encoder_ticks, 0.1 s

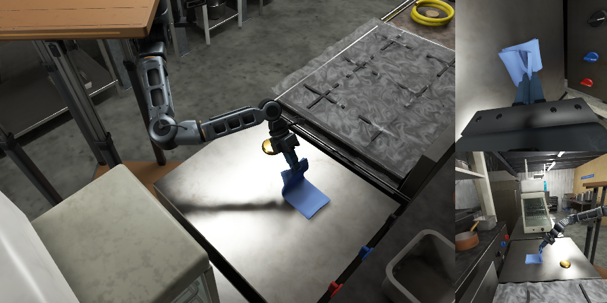R joints 84 68 -86 103 -146 82 -24, 828 -410 126, 42 -48 -77, 50 -58 64, 4. Torso joints 406. Camera 660 -1140 1110, -6 63 -78, 100 4 -4
3003,2827,1070,3221,382,2979,1776,4,406

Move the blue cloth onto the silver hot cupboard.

3032,2785,1023,3261,343,2978,1803,0,406
